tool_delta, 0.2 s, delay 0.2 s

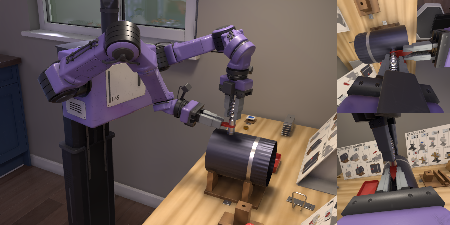R 181 455 1059, 90 17 -41, -41 0 -91, 18. L 221 416 1041, 0 100 0, -68 0 73, 25. Base. Camera 686, 1 37 93, 100 -3 0

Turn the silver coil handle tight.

R500500500500500500499 L500500501500500629476 B500500500
